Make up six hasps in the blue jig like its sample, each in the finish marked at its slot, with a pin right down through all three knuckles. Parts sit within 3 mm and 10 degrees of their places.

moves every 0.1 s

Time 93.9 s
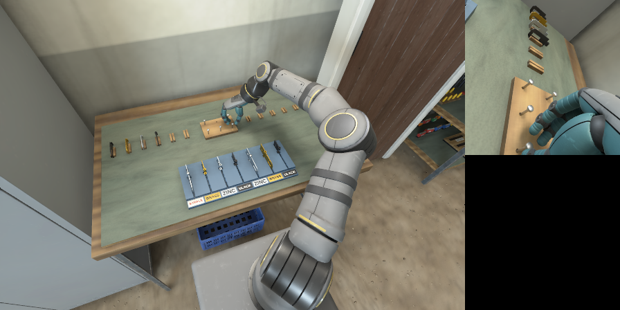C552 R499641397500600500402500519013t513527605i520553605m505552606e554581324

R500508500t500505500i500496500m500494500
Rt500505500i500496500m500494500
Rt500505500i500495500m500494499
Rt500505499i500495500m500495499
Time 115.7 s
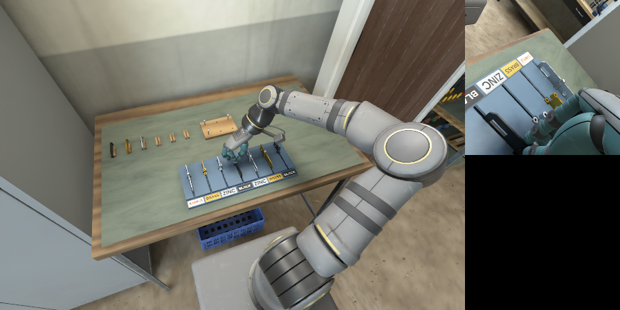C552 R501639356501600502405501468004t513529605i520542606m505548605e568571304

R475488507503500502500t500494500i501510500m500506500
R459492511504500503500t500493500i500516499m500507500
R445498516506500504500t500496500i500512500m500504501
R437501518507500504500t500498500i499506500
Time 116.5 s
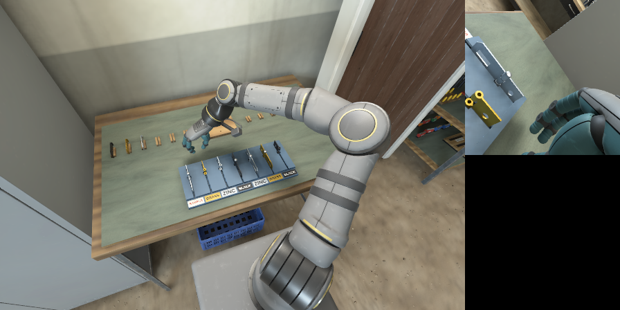C552 R469637365493599513405498468020t513523605i520556605m505555606e552573319

R431504519508500505500
R431505519508501505500
R432505519508501505500
R432505519508501505500
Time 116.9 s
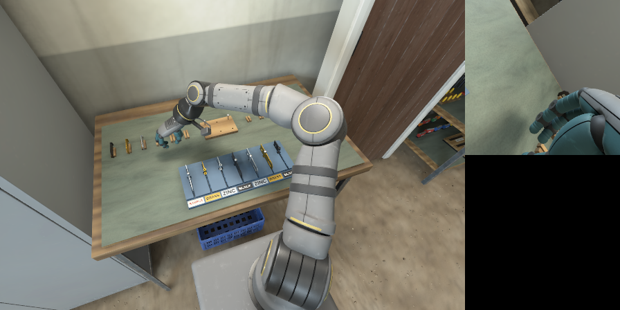C552 R447639372489597521405496468020t513523605i520556605m505555606e537577327

R434504518507500505500
R439504517507500504500
R450503514506500504500
R463503511
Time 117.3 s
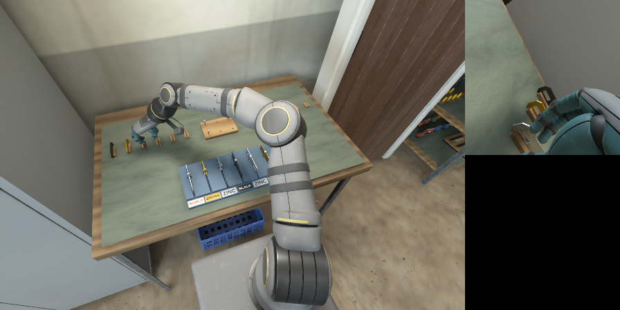C552 R427640377484595528406494467020t513523605i520556605m505555606e522583331

R479501507
hold
R497500501
hold
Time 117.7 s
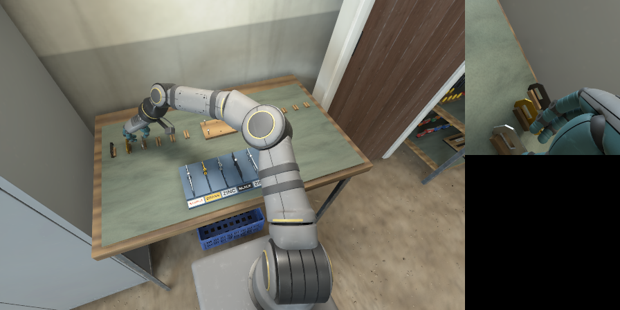C552 R422640379483594530406493467020t513523605i520556605m505555606e517585332

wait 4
R501499500
hold
hold
R501504500t500505500i500495500m500494500
R501508499
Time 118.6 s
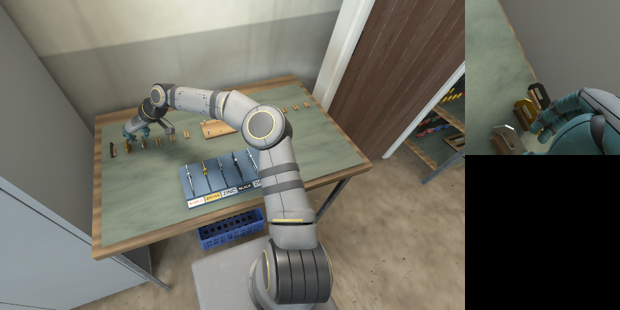C552 R422640379483594530406493467019t513523605i520555605m505554606e517585332

R501511499t500505500i500495500m500494500
R501511500t500505500i500495500m500494500
Rt500505500i500495500m500494500
R500504501t500505500i500494500m500494499
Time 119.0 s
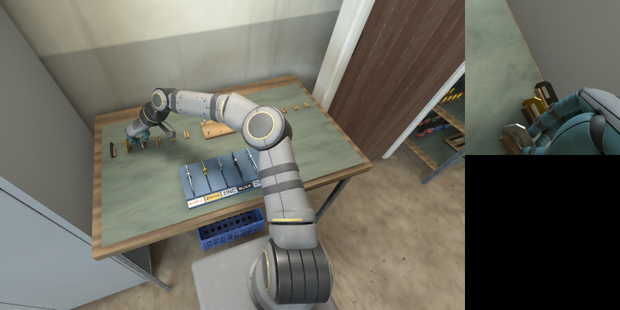C552 R422644379483594530406493467005t513530605i520548606m505546606e517586332

R500501500t500505500i500494500m500495499
Rt500505500i500495500
Rt500504499i499499499m500498499
R501498500t501508497i498498498m499496498
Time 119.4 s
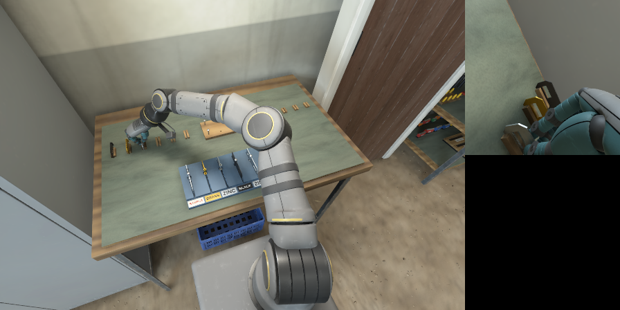C552 R422644379483594530406493467000t513532605i521544606m506544606e517586332

R501491500t501511495i498496497m499494497
R502482499
R512471495t501513496i499495498m500492497e515485495
R524465488
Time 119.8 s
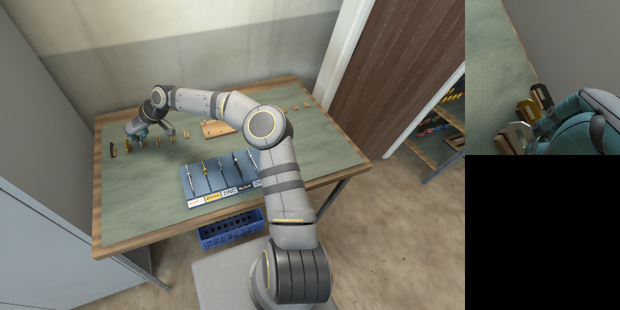C552 R422640378483594530406493467000t513533604i520544605m505543606e518584332

R542471480
R555482472
R564493467500500500500
R567498465
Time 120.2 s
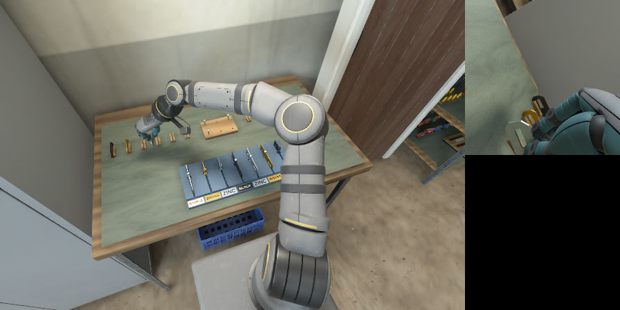C552 R435633372483594530406493467000t513533605i520544606m507542606e534574326

R568500464
R568500464
R568500464
R568499465
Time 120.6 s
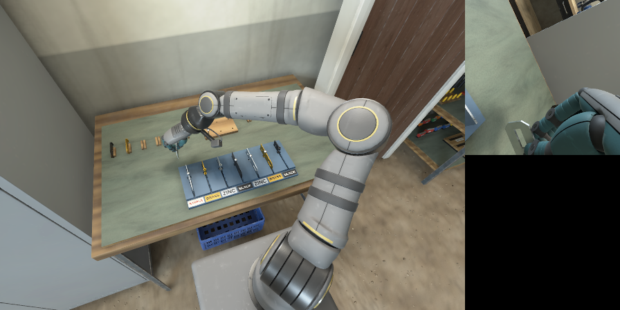C552 R456632361483594531406493468000t513533605i520544606m507542606e554569315

R568499465
R568500465
R566501466
R561503468
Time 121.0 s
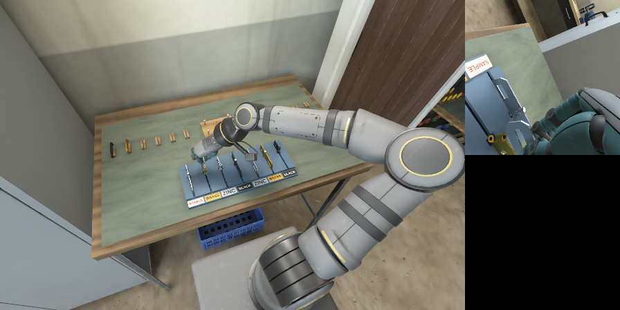C552 R480633349483594530406493468000t513533605i520544606m507542606e571570297

R546509476
R530514484
R515512493
R506508497500500500500i499495498m498492496
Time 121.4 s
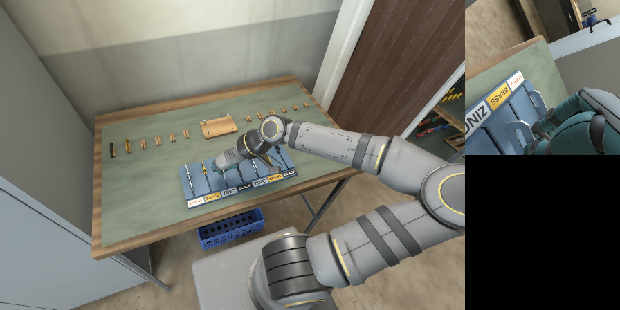C552 R492636342483594530406493467000t513533605i520544606m507542606e578574286

R502503500
hold
hold
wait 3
R499500501
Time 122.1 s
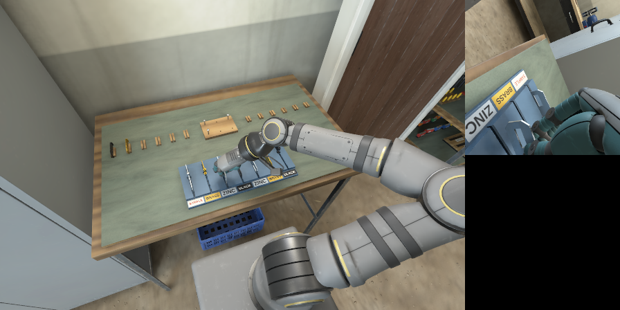C552 R493637342483594530406493468000t513533605i520544606m507542606e579574286

hold
hold
hold
R500501500501496500500
R500502500502492500500
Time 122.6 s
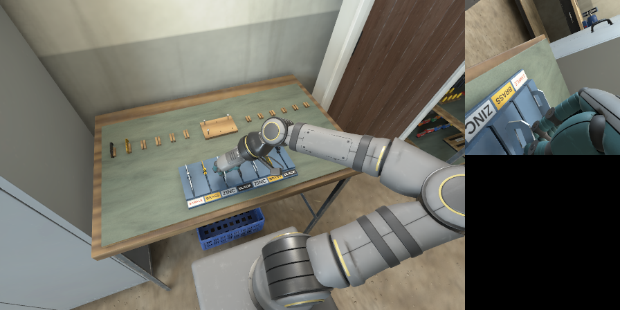C552 R492637342483594530406493467000t513533605i520544606m507542606e579574286

R500503501503488501500
R500503501504488501500
R500504501503491500500
R500505500
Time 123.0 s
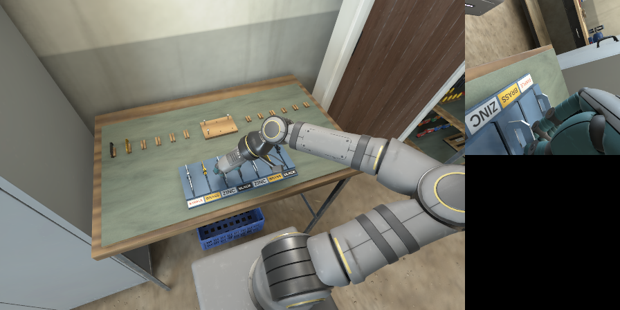C552 R492638342478592531411494456000t513533605i520544606m507542606e580578289

R500507500
R500508500
R500509501
R500509501
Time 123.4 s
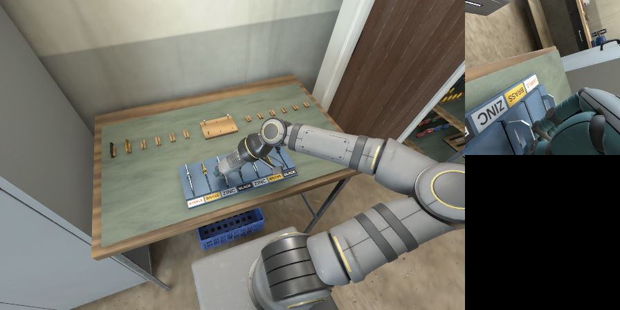C552 R492640342478592532411495454000t513533605i520544606m507542606e580578290

R500508500
R499505500
R499503501
hold
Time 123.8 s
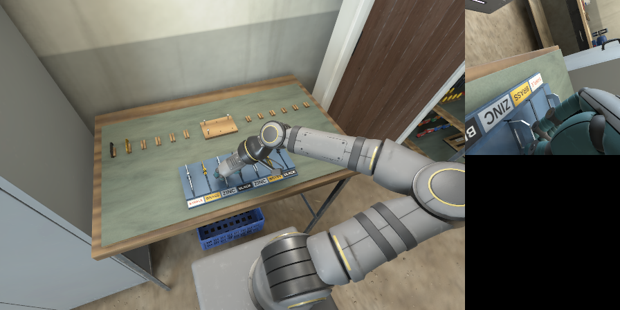C552 R492642342478592531411495454000t513533605i520544606m507542606e580579291

R499501503
R499501504
R498501506
R498500507
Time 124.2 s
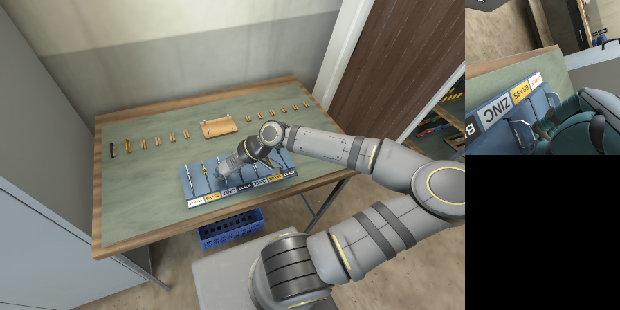C552 R492643343478592531411495454000t513533605i520544606m507542606e580579292

R497500508
R497500509
hold
hold
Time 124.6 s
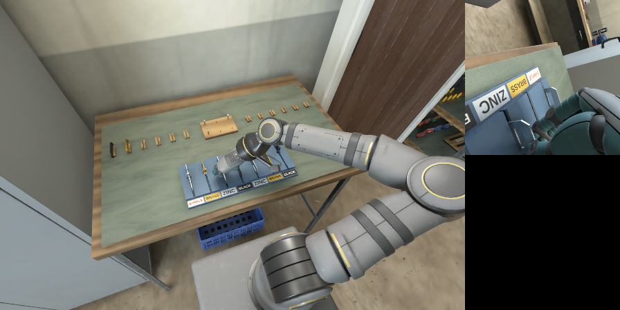C552 R491642345478592531411495454000t513533605i520544606m507542606e579579294

hold
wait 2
Rt500510496i500496499m498493496
R500499501t500504499i500499500m499497499
Rt500499500i499500500m500501500
